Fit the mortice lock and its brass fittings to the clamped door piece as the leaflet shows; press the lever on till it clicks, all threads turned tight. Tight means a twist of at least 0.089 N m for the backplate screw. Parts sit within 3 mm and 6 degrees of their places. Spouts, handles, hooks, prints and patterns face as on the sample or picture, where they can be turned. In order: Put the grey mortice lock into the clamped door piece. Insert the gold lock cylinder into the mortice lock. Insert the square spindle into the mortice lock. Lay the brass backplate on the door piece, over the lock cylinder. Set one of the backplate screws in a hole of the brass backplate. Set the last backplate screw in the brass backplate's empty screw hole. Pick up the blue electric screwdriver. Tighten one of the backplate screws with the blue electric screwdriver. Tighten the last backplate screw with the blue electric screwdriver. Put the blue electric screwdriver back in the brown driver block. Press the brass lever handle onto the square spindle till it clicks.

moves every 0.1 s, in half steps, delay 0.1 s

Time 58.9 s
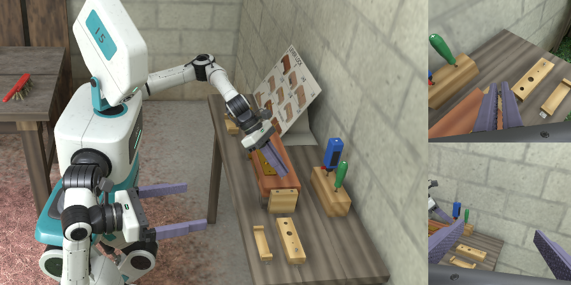C537 R506697447593507536536494407128e434767425 L577745541562569463450500414008e507703636

L481502600501492502500
L480500598501492502500e452502572
L480502598501490502500e447500570
L481502600500490500500
L481504600502492499500
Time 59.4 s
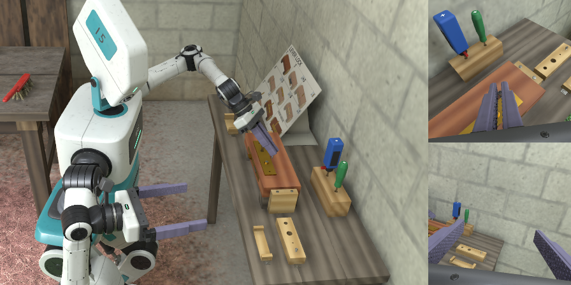C537 R506697447593507536536494407128e434767425 L571745569565569468457499410008e494704657

L480510598503492501500
L481520594501492502500
L484530583501492502500
L487536570500492500500
L490534549
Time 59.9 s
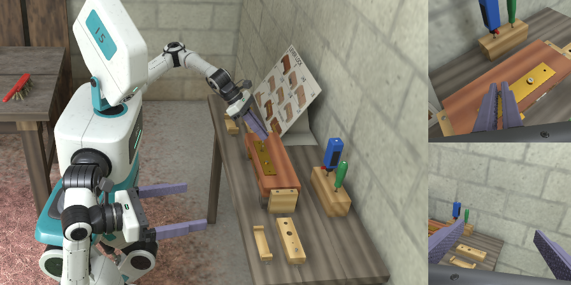C537 R506697447593507536536494407128e434767425 L566749595567569474464500407008e477711673

L494526529500498500500
hold
L499504503
hold
hold
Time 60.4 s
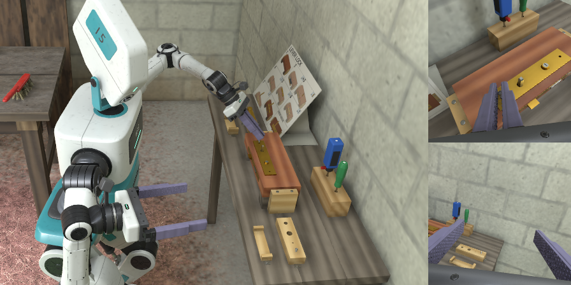C537 R506697447593507536536494407128e434767425 L565755602568569475466500406008e471714676

L502502499
L502506499
L502508499
L500508500
L500506500
hold
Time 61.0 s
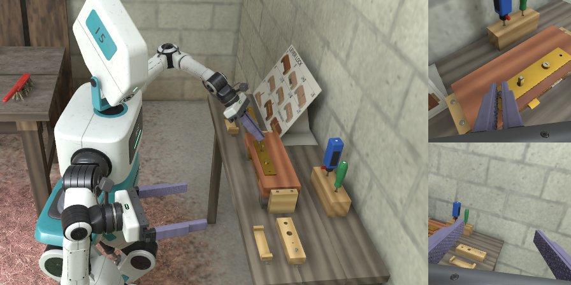C537 R506697447593507536536494407128e434767425 L565756602568569475466500406008e471714676

hold
hold
L500502500
L500506500
L500508500
L500506500
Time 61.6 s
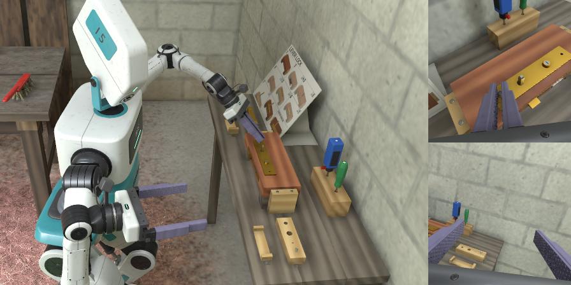C537 R506697447593507536536494407128e434767425 L565757602568569475466500406008e471714676

L500504500
hold
hold
L500502500
L500500500501500502512
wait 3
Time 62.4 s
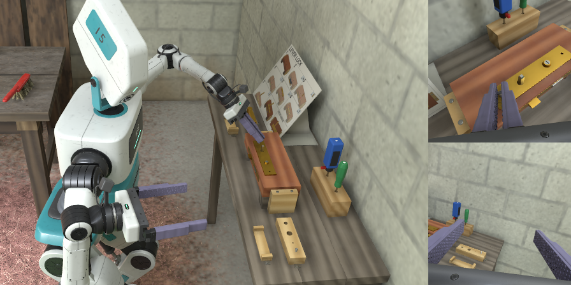C537 R506697447593507536536494407128e434767425 L565757602568570476466500406008e471715676

hold
hold
hold
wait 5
L500486500e498490501
L500472496e505484496
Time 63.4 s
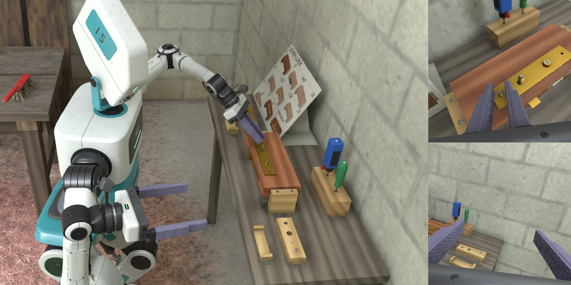C537 R506697447593507536536494407128e434767425 L565757602567570476466500406020e471714676

L506462475500502500500e519482489
L511460448500506500500e536478478
L514470422500508500500
L517486405499508498500
L520496399499508498500
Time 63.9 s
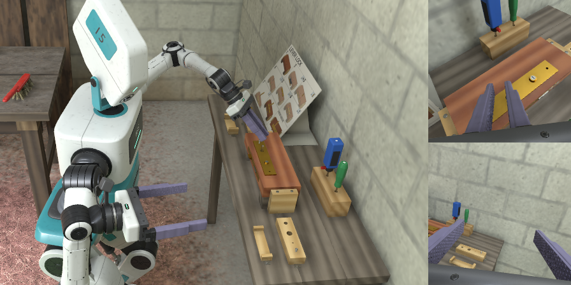C537 R506697447593507536536494407128e434767425 L567748592566570473462500407020e479709671

L520500397499508498500
L518500398499508498500e560484436
L516500399499508498500e556484431
L519498400499508498500e552490428
L519500400499508498500e548494424
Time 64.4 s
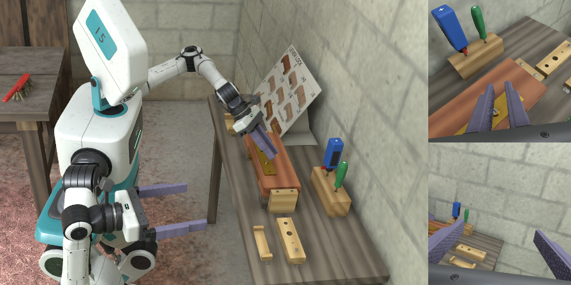C537 R506697447593507536536494407128e434767425 L572748563565569468456500410020e497705654

L518500398499510498500e542496422
L518500398499510498500e537496420
L519504400499508498500
L517510401499508498500
L518520403497508499500
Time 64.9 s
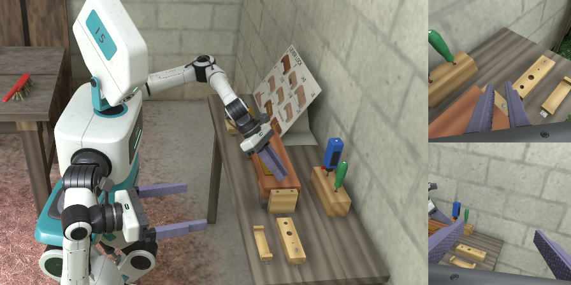C537 R506697447593507536536494407128e434767425 L577749535563568463449500414020e509704631

L517532405497508499500
L517542410499510498500
L517550414499510498500
L517556416499508498500
L516556417499508498500
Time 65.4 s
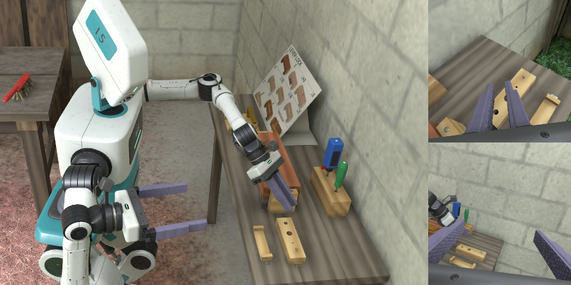C537 R506697447593507536536494407128e434767425 L582758509559568457442500419020e514711608

L515552424499508498500
L513546434498506496500
L510534451499504498500
L508522470499504498500
L505510487
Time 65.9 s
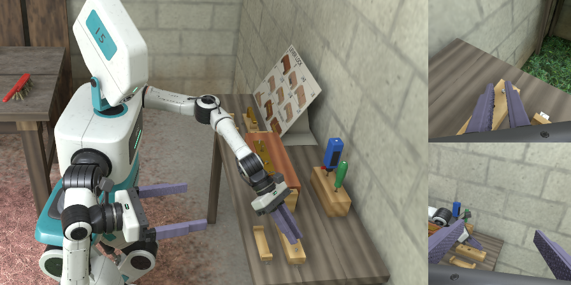C537 R506697447593507536536494407128e434767425 L585771490557567453437500423020e512720588

hold
hold
hold
L502508499
L505516497
L505522496
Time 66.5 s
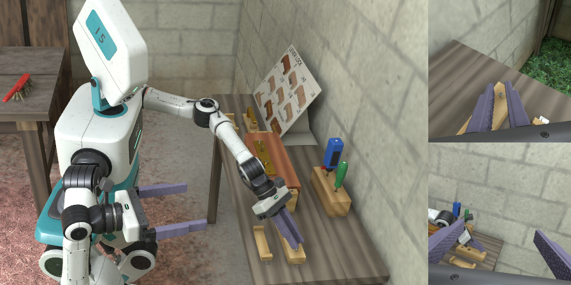C537 R506697447593507536536494407128e434767425 L586773488557567452436500423020e511722586

L503520496
L502510499
hold
hold
L500500500500500500480
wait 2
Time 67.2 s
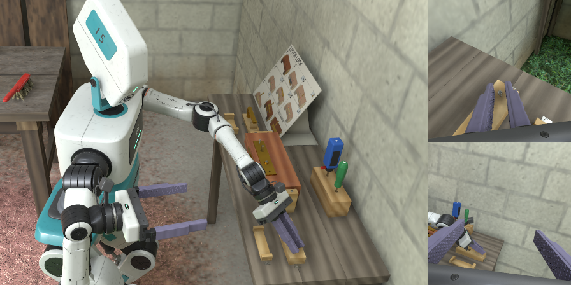C537 R506697447593507536536494407128e434767425 L587777487557567452436500423020e511724584

hold
hold
hold
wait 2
L500488500
L500474504
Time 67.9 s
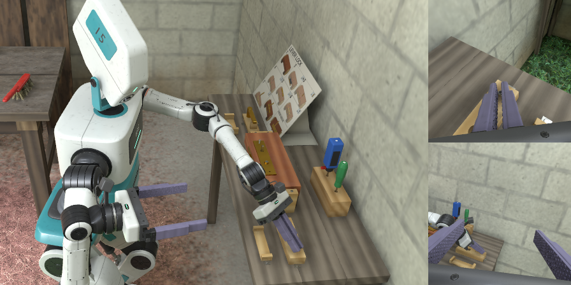C537 R506697447593507536536494407128e434767425 L587776487557567452436500423008e511724584

L496462520500498500500e509470524
L492456539500496500500e512460548
L488450559501496502500e512458567
L484446572501496502500e510462582
L481444580501494502500
